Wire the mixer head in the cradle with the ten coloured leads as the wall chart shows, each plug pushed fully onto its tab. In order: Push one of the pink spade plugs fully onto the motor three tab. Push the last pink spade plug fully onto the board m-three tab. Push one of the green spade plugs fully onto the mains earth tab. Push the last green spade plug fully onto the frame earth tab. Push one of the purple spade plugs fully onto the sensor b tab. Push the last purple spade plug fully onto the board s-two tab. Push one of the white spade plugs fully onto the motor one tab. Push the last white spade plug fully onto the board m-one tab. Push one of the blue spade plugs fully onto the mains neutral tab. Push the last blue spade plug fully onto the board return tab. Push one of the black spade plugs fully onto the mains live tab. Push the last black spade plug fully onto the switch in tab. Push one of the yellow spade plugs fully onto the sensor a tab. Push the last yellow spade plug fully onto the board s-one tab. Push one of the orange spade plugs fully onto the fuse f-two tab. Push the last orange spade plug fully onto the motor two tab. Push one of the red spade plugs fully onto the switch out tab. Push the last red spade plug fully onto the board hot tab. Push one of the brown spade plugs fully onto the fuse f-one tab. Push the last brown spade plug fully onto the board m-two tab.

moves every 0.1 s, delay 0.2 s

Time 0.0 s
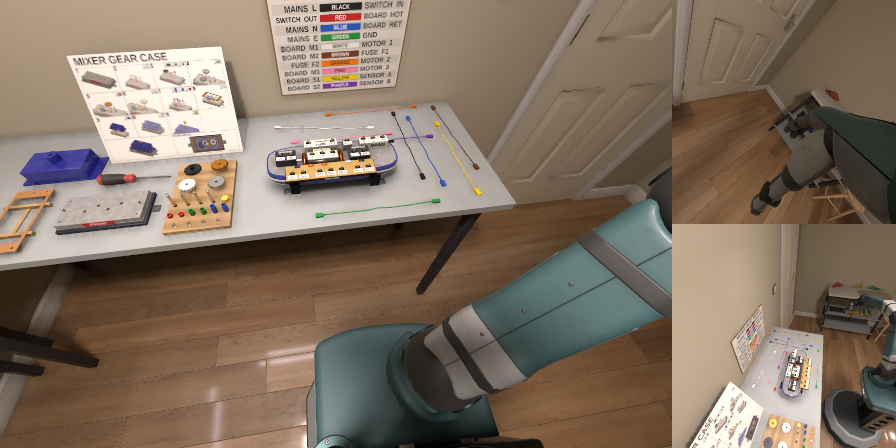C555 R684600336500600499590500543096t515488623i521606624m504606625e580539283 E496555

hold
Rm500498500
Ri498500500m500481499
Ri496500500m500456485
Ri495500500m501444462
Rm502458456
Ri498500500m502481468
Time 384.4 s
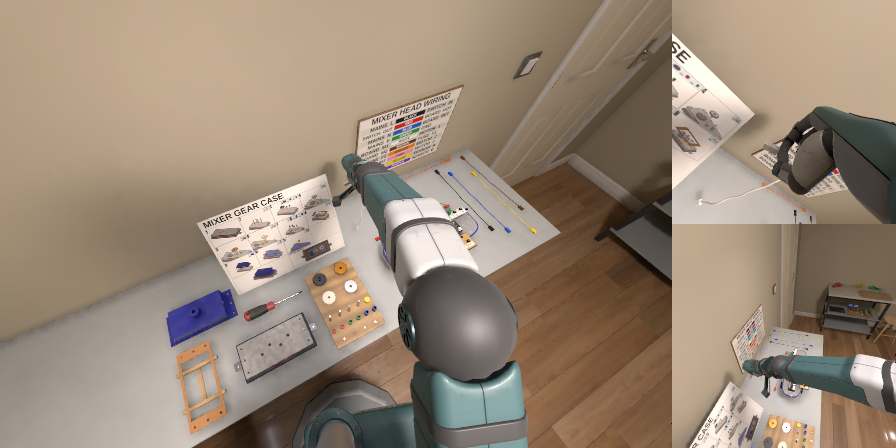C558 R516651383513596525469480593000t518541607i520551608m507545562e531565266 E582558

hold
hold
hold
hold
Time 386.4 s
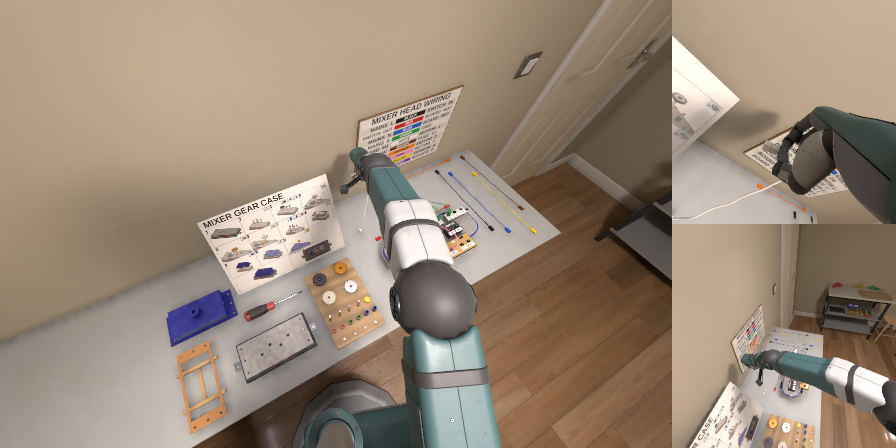C558 R524660399514596524473480594000t518541607i520551608m507545562e534586276 E582558

R541526506501504499500i505480484
R542524502502503496500t503520486i504483487
R544521497503500493500t503516489i503486490m500500499
R544518491504498490500t503514491i503488492
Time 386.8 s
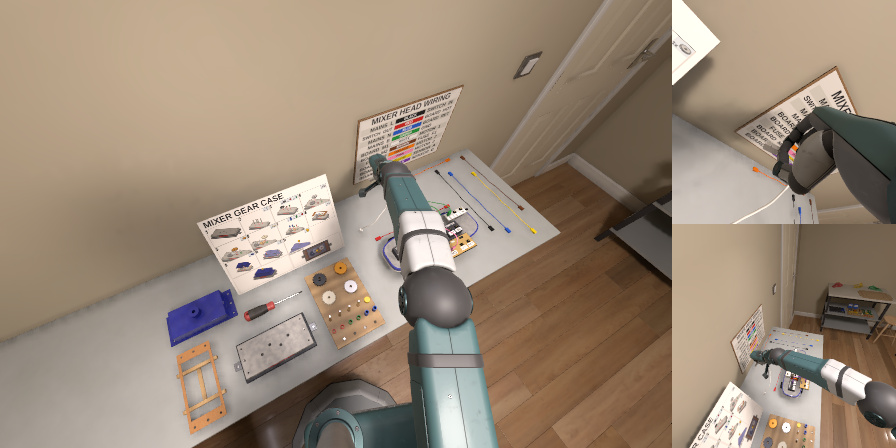C558 R543673404517596524480480596000t517541607i519551608m507545562e542602280 E582558

R543515485505496487500m499500500
R542512481506495485500t502514491m500500501
R541512476505494482500
R537512470505492479500t502516489i503486490
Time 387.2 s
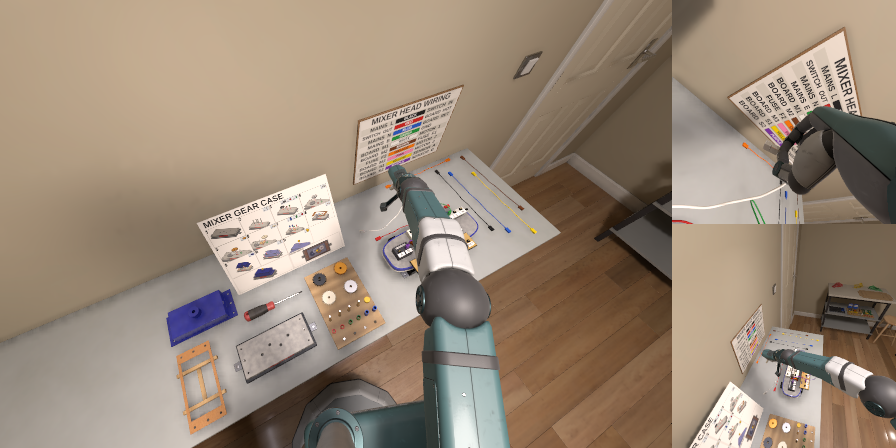C558 R559680401529591530474478594000t517541607i519551608m506545561e547599279 E582558

R531512465506491475500
R523511462506490473500t503518487i504484488
R517511461505490473500t503521485i504482486
R512511463504491475500t504523482i505480483
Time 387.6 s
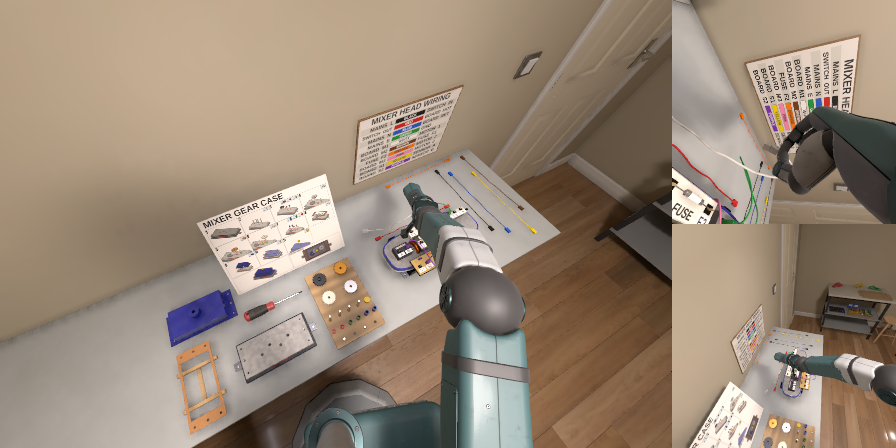C558 R576685387553572544454481587000t517541607i519551608m507545562e554589276 E582558

R509510466504493477500t505525480i506478481
R507510472503494481500t505527477i506476478
R506510477502496485500
R505510484501498490500t505526479i506477480
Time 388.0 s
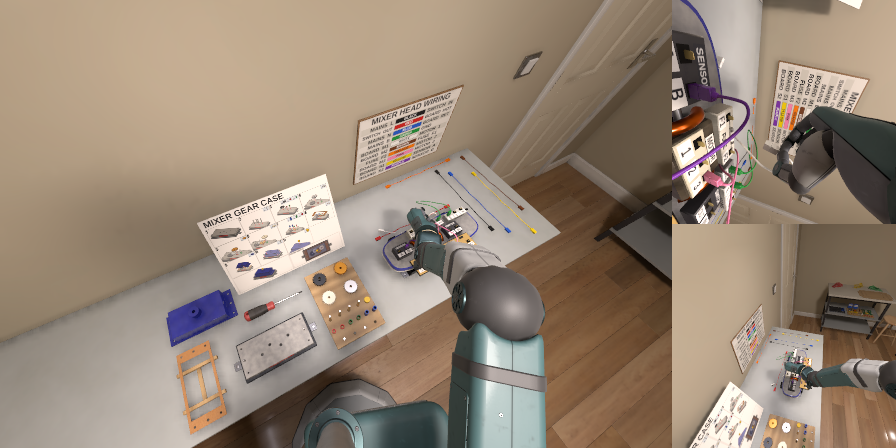C558 R581688374567550554440493580000t517541607i519551608m507545562e555587275 E582558

R503509490501499494500t504523483i505480484m500500499
Rt503519486i504483487m500501498
Rt503516489i503486490
R500500499t503514490i503487491m500500499
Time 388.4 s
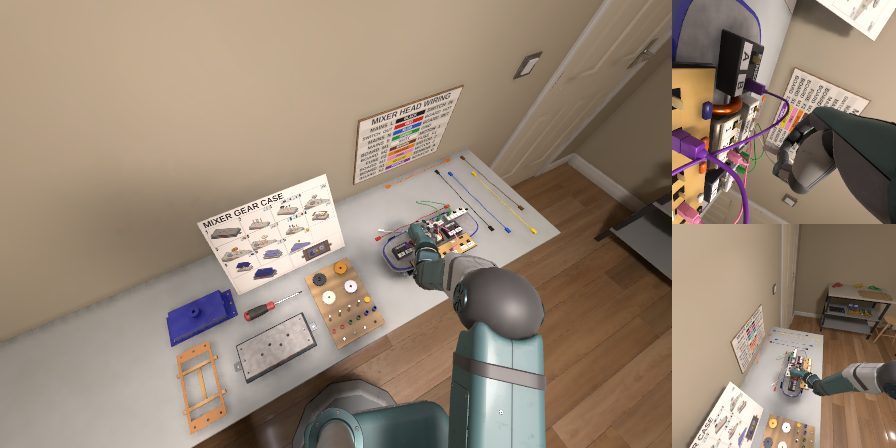C558 R582692367572537559436502577000t517541607i519551608m507545562e556589276 E582558

Rm500499501
hold
hold
Rm500500501
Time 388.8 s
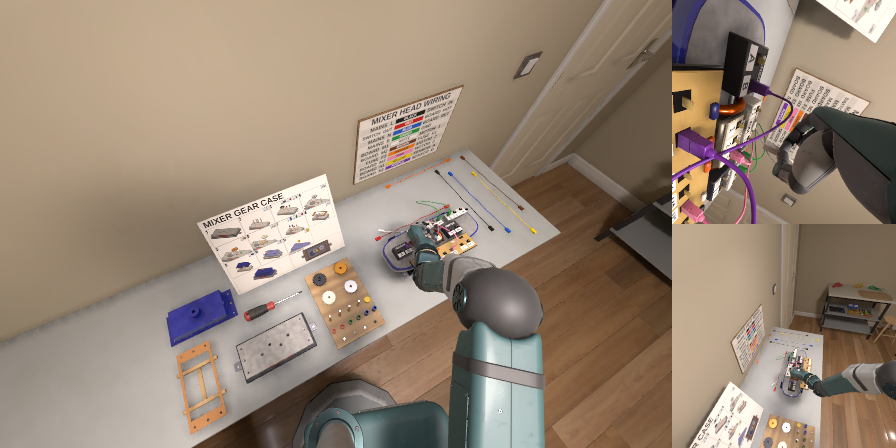C558 R582692366572537559437502577000t517541607i519551608m507546561e556589276 E582558

hold
hold
hold
hold
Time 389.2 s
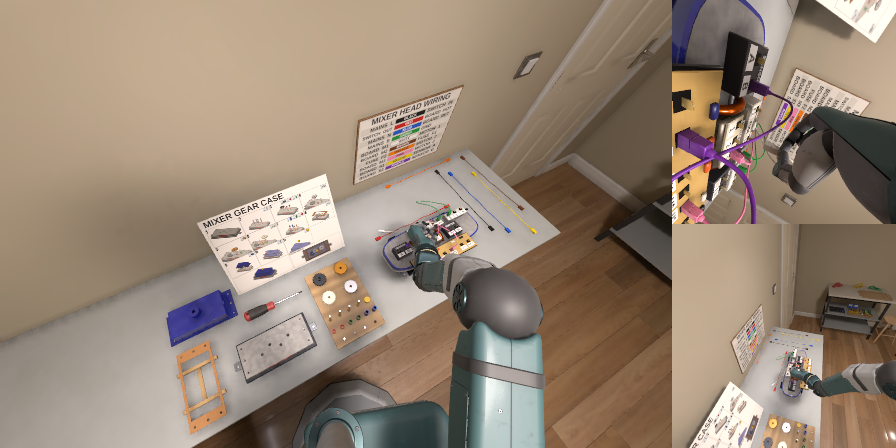C558 R582692366572537559437502577000t517541607i519551608m507545562e556589276 E582558

hold
hold
hold
hold
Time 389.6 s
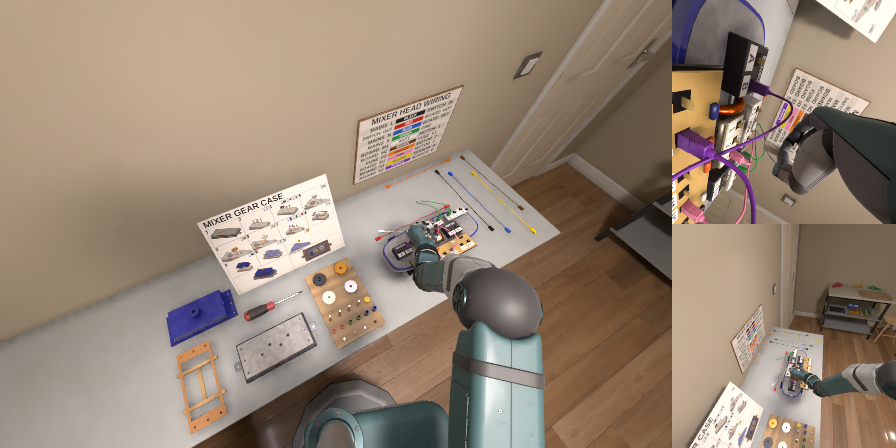C558 R582692366572537559437502577000t517541607i519551608m507545562e556589276 E582558

hold
hold
hold
hold
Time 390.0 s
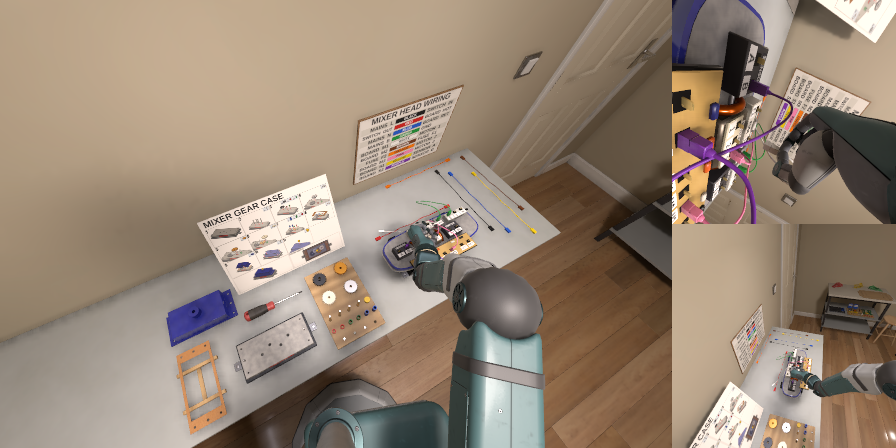C558 R582692366572537559437502577000t517541607i519551608m507545562e556589276 E582558

hold
hold
hold
hold
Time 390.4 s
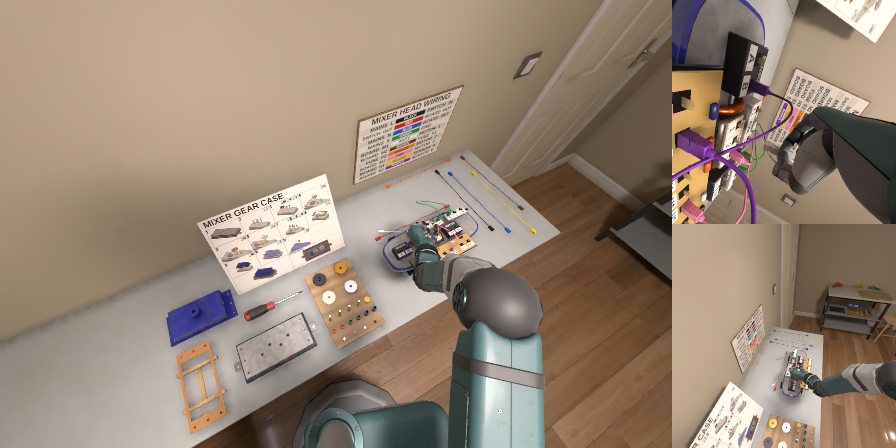C558 R582692366572537559437502577000t517541607i519551608m507545562e556589276 E582558

hold
hold
hold
hold
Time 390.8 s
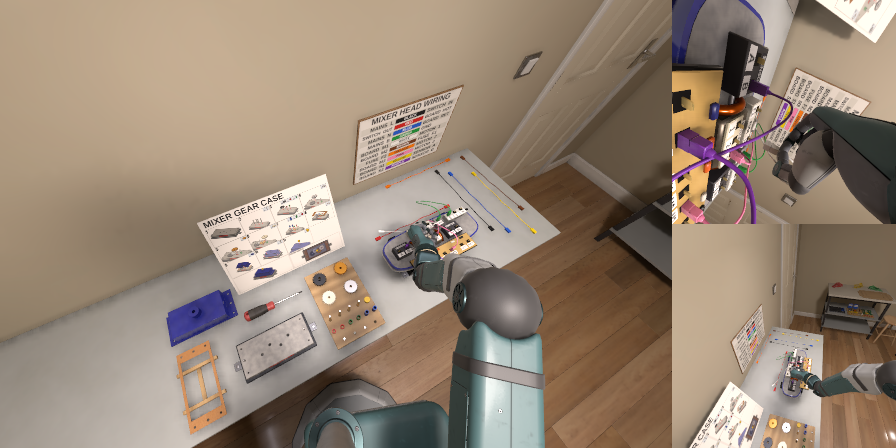C558 R582692366572537559437502577000t517541607i519551608m507545562e556589276 E582558

hold
hold
hold
hold
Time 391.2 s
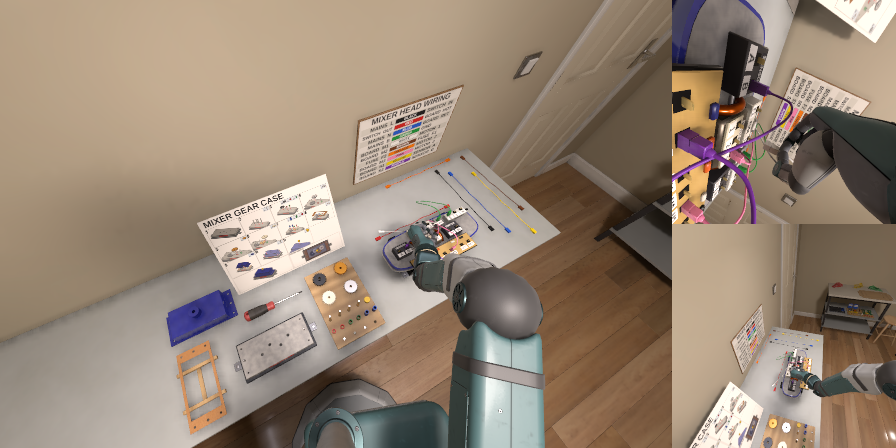C558 R582692366572537559437502577000t517541607i519551608m507545562e556589276 E582558

hold
hold
hold
hold
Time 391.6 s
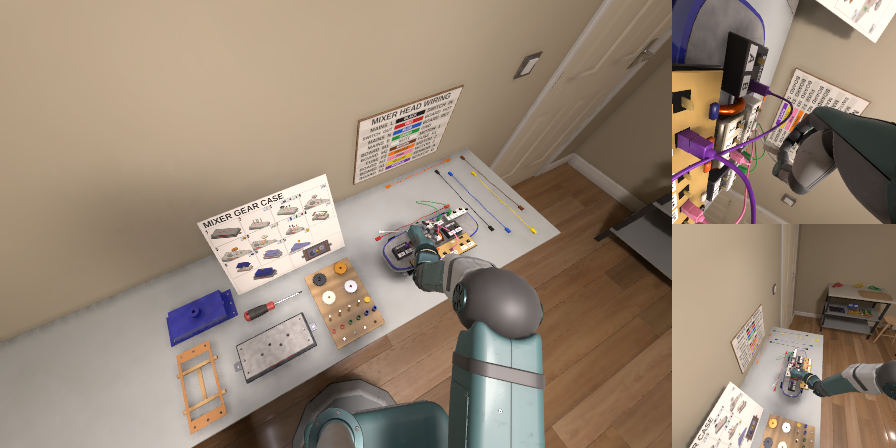C558 R582692366572537559437502577000t517541607i519551608m507545562e556589276 E582558

hold
hold
hold
hold
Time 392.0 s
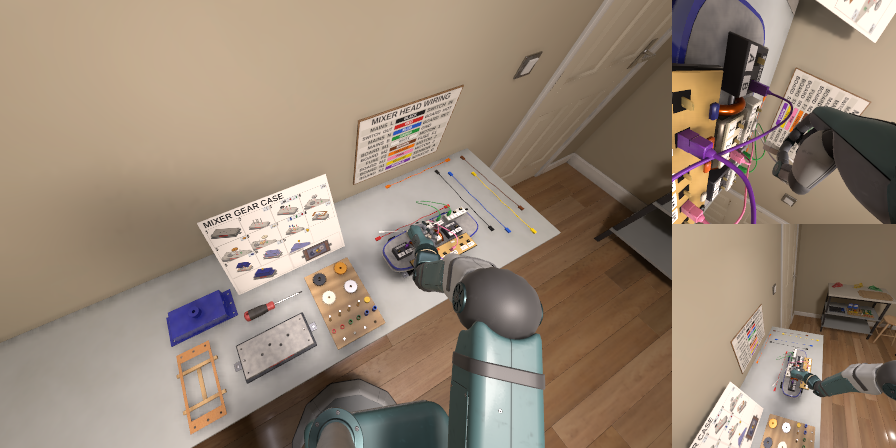C558 R582692366572537559437502577000t517541607i519551608m507545562e556589276 E582558

hold
hold
hold
R498504498503500500500
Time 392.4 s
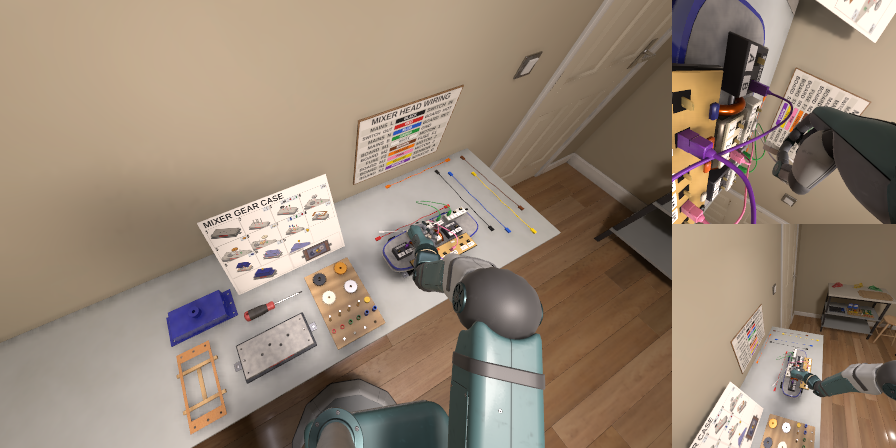C558 R582692366572537559437502577000t517541607i519551608m507545562e556589276 E582558

R496508496506500500500
R495512495507500499500
R495514496506499499500
R497514497504500500500
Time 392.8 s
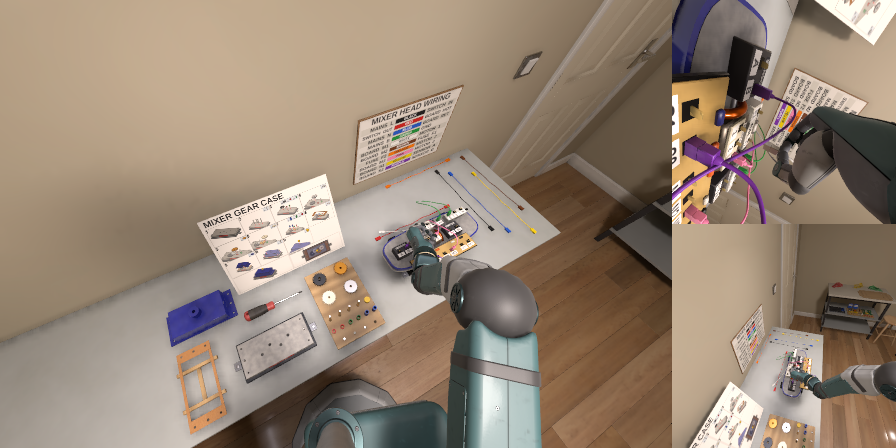C558 R582694366572534560437498577000t517541607i519551608m507545562e556592277 E582558

R499512499502500500500
R500509500
R499507500
R499506500
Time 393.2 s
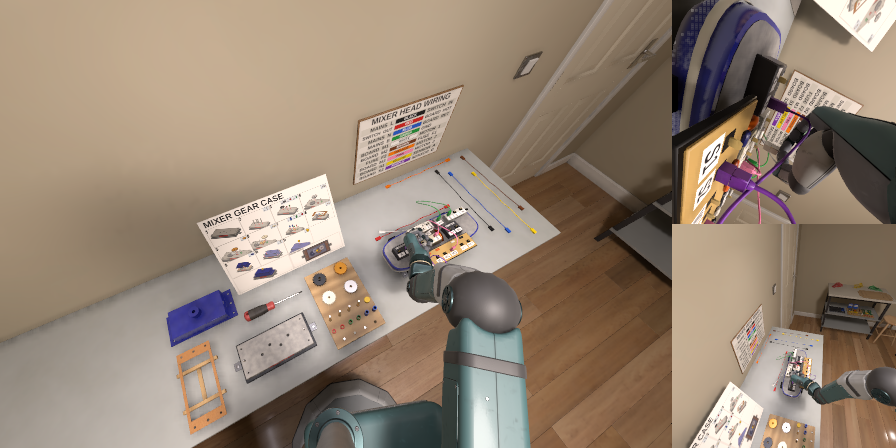C558 R580699365572530562436494577000t517541607i519551608m507545562e556599278 E582558

R500505499
R500504499t503516489i503486490
Rt503519487i504484488
Rt504521485i505482486
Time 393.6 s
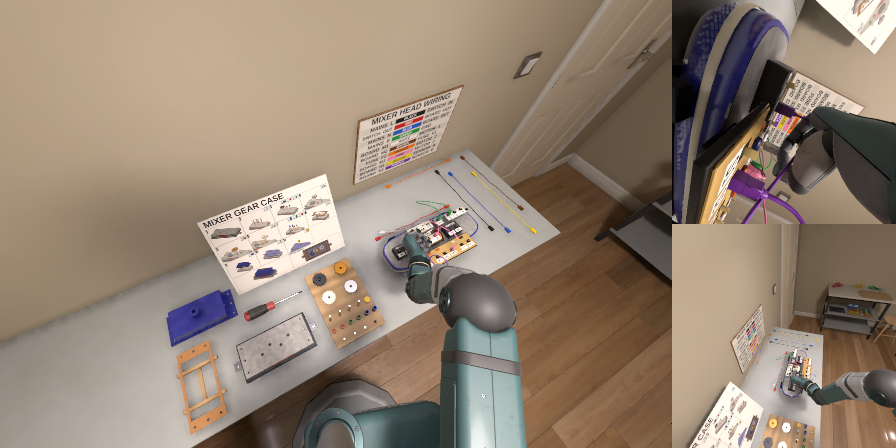C558 R580701365572530563436494577000t517541607i519551608m507545562e556601279 E582558

Rt504523482i505480483
Rt505525479i506478480
Rt505527477i506476478
hold
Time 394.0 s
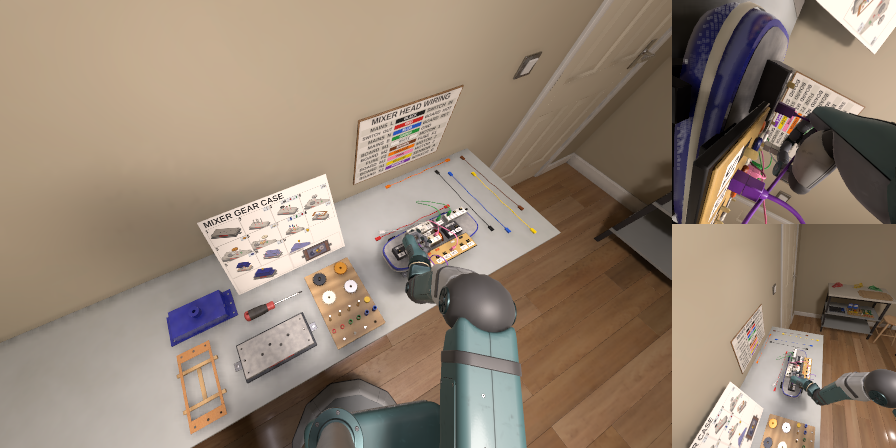C558 R580701365572530563436494577000t517541607i519551608m507545562e556601279 E582558

hold
hold
hold
hold
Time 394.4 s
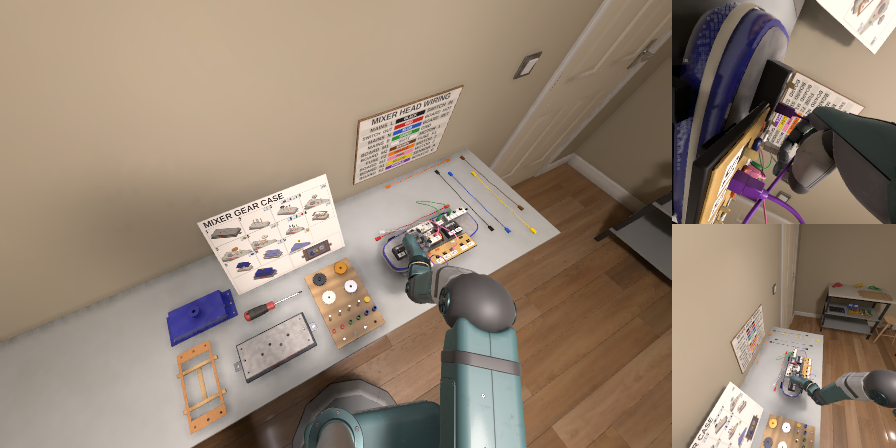C558 R580701365572530563436494577000t517542607i519551608m507545562e556601279 E582558

hold
hold
hold
hold
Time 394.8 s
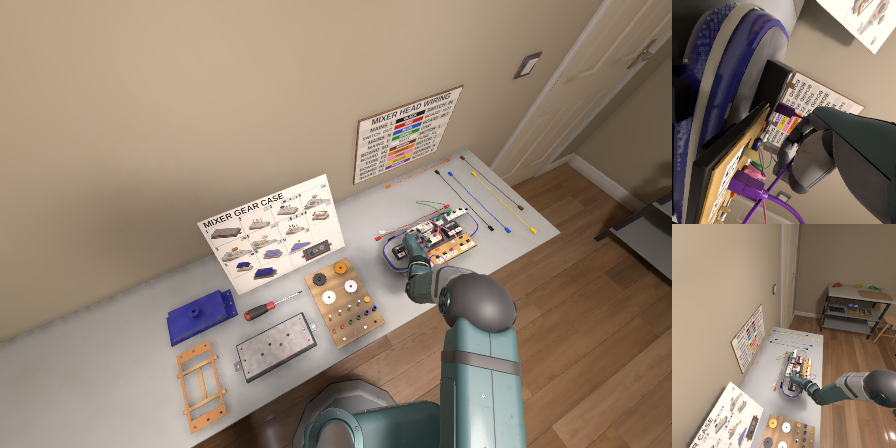C558 R580701365572530563436494577000t517542607i519551608m507545562e556601279 E582558

hold
hold
hold
hold
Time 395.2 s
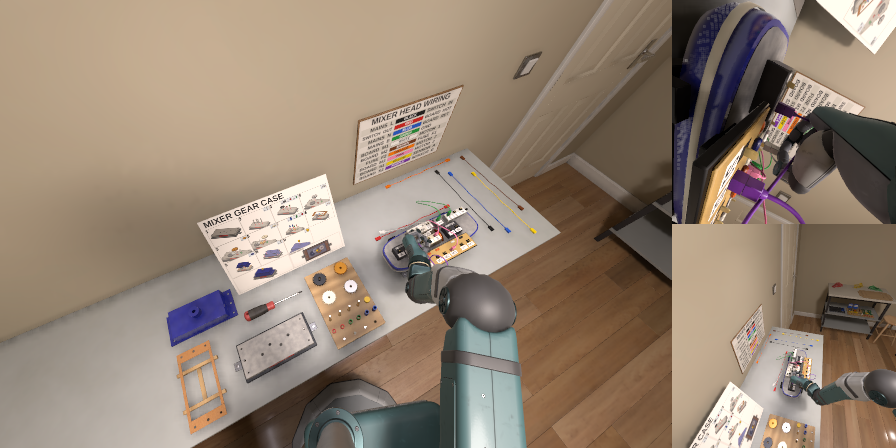C558 R580701365572530563436494577000t517542607i519551608m507545562e556601279 E582558

hold
hold
hold
hold
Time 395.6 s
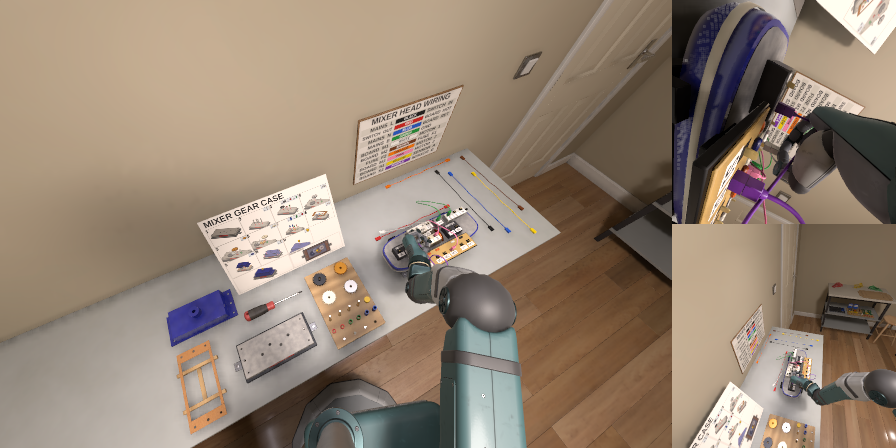C558 R580701365572530563436494577000t517542607i519551608m507545562e556601279 E582558

hold
hold
hold
hold
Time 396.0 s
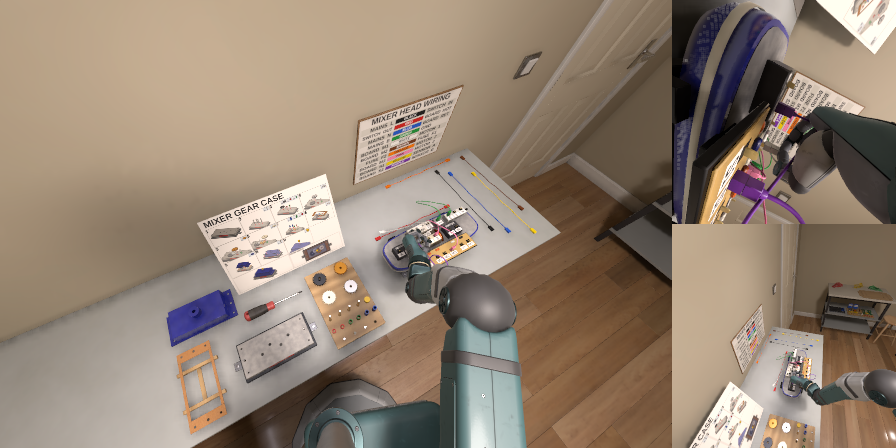C558 R580701365572530563436494577000t517542607i519551608m507545562e556601279 E582558

hold
hold
hold
hold
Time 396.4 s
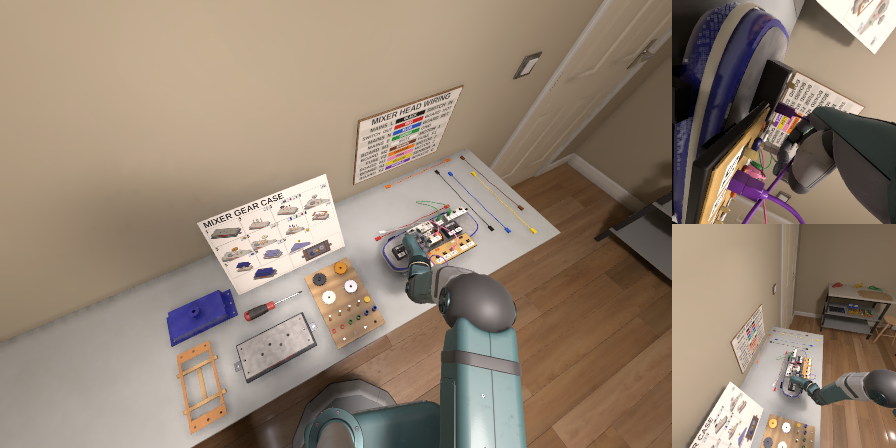C558 R580701365572530563436494577000t517542607i519551608m507545562e556601279 E582558

R500499499
R500495498
R501494498
R501497497t505524480i505478481
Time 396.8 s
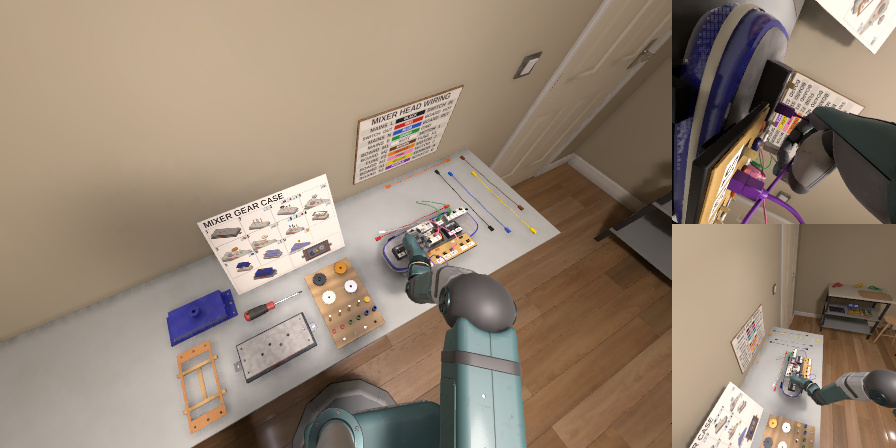C558 R580701365572530563436494577000t517542607i519551608m507545562e556601279 E582558

Rt504521484i504481485m500501499
Rt503518488i503484489m500501498
R500503500t503514490i503487491m500500499
R500505500t502514490
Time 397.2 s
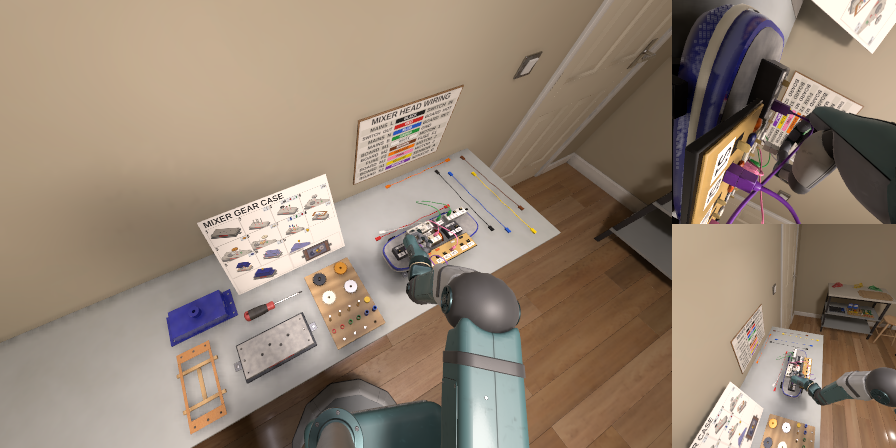C558 R580699364572530562436494577000t517541607i519551608m507545562e556599278 E582558

R500506500m500499501
R500505500
R500504499m500500501
R500503499t503517488i504485489m500500501
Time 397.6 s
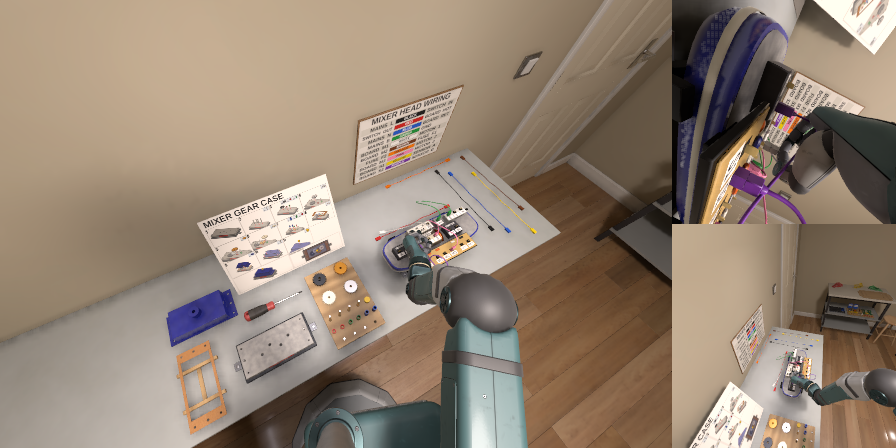C558 R580701364572530562436494577000t517541607i519551608m507545561e556601278 E582558

Rt503520485i504483486
Rt504522483i505481484
Rt505524481i506479482
Rt505526478i506477479
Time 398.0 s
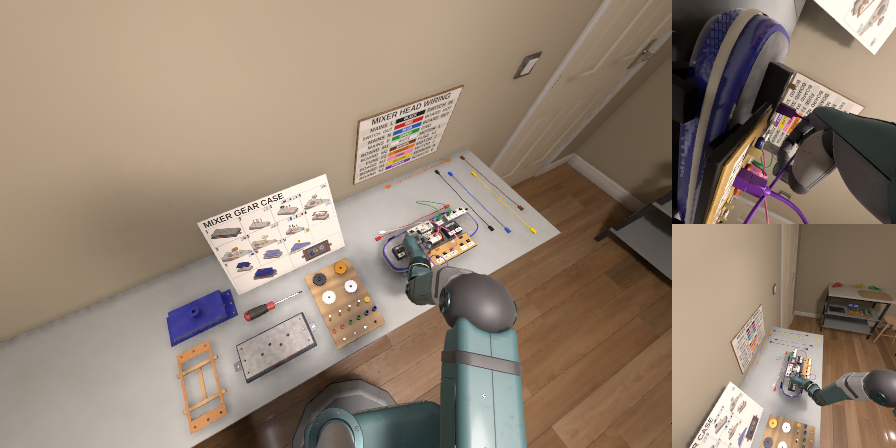C558 R580701364572530563436494577000t517541607i519551608m507545562e556601279 E582558

Rt505527477i506476478
R500505500
R500507500
R501509499
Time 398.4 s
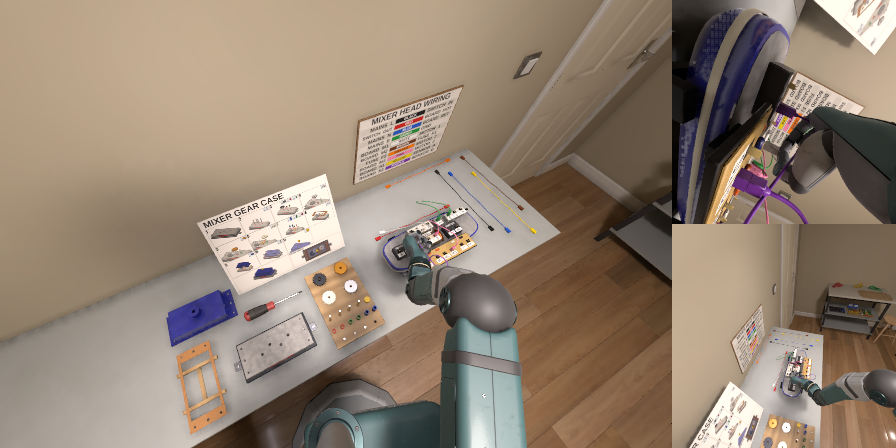C558 R580701364572530563436494577000t517542607i519551608m507545562e556602279 E582558

R501511499
R501512500
R500513500
R500514499
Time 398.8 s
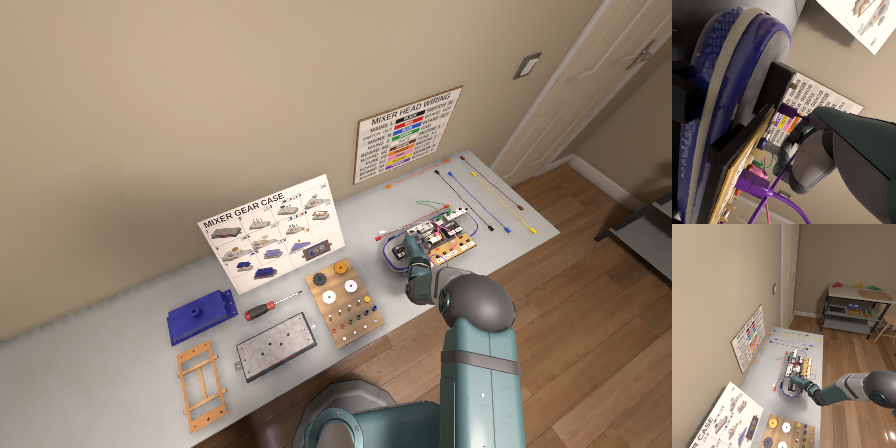C558 R581702365572529563436493577000t517542607i519551608m507545562e556603279 E582558

hold
hold
R501514499
R501516499
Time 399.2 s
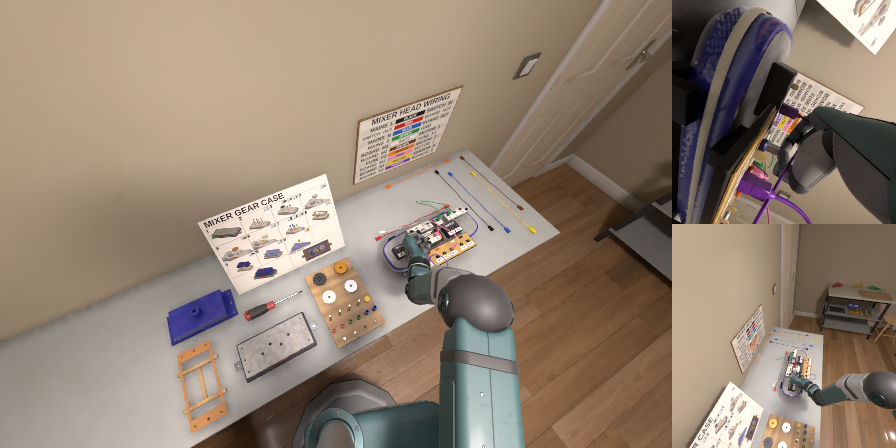C558 R581702366572529563436493577000t517542607i519551608m507545562e556603280 E582558

R500518499
R500519499
hold
hold
